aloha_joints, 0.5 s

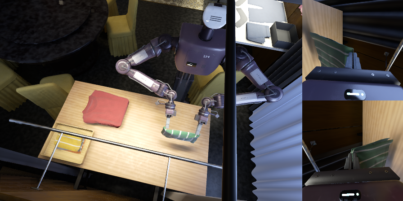R joints 60 54 -96 128 11 -70 -7, 512 -109 1156, 85 5 -53, -53 1 -85, 2. L joints 80 49 -111 127 -11 -68 24, 514 91 1156, 85 -10 -52, 53 -1 85, 2. Torso joints 941. Base. Camera 905 -188 2265, -45 -5 -89, -19 98 4
[1.401, 0.863, -1.937, 2.210, -0.191, -1.190, 0.414, 0.02, 1.039, 0.949, -1.672, 2.228, 0.192, -1.221, -0.119, 0.02, 0.941, 0.000, 0.000, 0.000]

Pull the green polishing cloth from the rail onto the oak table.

[1.403, 0.871, -1.935, 2.211, -0.192, -1.181, 0.412, 0.04, 1.040, 0.945, -1.673, 2.227, 0.193, -1.225, -0.119, 0.04, 0.941, 0.000, 0.000, 0.000]
